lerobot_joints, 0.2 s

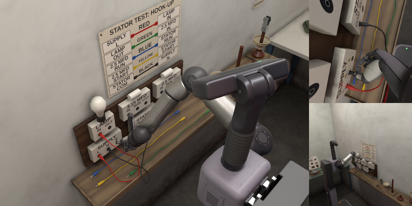R joints 121 2 36 103 68 34 61, 546 46 126, 72 53 -45, -7 -58 -81, 1, tips 15 29 88, 15 50 90, 6 37 62, -8 34 55. Torso joints 822. Base. Camera -167 515 1181, 52 -50 -70, -70 -71 -1
{"j1.pos": 120.8, "j2.pos": 2.4, "j3.pos": 35.6, "j4.pos": 103.0, "j5.pos": 67.9, "j6.pos": 33.9, "j7.pos": 60.9, "grip.pos": 2, "thumb_x.pos": 14.9, "thumb_y.pos": 29.2, "thumb_z.pos": 88.5, "index_x.pos": 15.4, "index_y.pos": 49.8, "index_z.pos": 89.8, "middle_x.pos": 5.5, "middle_y.pos": 36.8, "middle_z.pos": 61.5, "ring_x.pos": -8.4, "ring_y.pos": 33.6, "ring_z.pos": 55.1, "t1.pos": 822.3, "forward.pos": 0.0, "left.pos": 0.0, "turn_left.pos": 0.0}

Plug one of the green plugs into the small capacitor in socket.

{"j1.pos": 131.0, "j2.pos": 7.9, "j3.pos": 30.2, "j4.pos": 116.0, "j5.pos": 63.5, "j6.pos": 35.1, "j7.pos": 56.2, "grip.pos": 10, "thumb_x.pos": 14.4, "thumb_y.pos": 24.8, "thumb_z.pos": 89.9, "index_x.pos": 14.6, "index_y.pos": 54.0, "index_z.pos": 91.5, "middle_x.pos": 5.5, "middle_y.pos": 36.9, "middle_z.pos": 62.0, "ring_x.pos": -8.5, "ring_y.pos": 33.6, "ring_z.pos": 54.9, "t1.pos": 822.3, "forward.pos": 0.1, "left.pos": 0.0, "turn_left.pos": 0.0}
